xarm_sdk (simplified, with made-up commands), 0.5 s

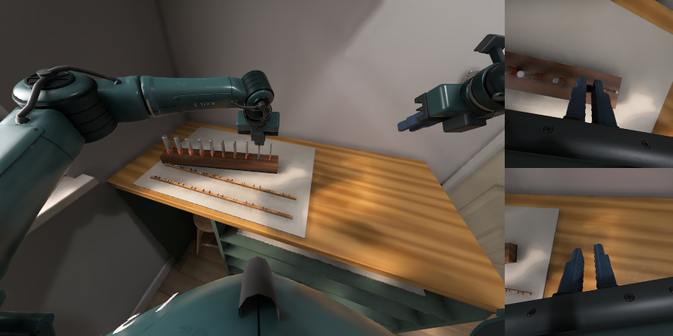R 473 -349 233, 64 0 -76, 0 -100 0, 15. L 578 -9 118, 47 -6 -88, -10 -100 1, 9. Base. Head 1 42. Camera 113 2 418, 74 2 -67, 3 -100 0
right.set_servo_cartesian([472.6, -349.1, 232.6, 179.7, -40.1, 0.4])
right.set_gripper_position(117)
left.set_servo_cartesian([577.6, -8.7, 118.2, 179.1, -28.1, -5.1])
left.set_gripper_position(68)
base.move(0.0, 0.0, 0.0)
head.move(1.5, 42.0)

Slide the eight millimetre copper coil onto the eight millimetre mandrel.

right.set_servo_cartesian([472.7, -349.4, 232.3, 179.8, -40.1, 0.4])
left.set_servo_cartesian([578.0, -8.6, 89.6, 179.2, -27.8, -5.1])
left.set_gripper_position(0)
base.move(0.0, 0.2, 0.0)
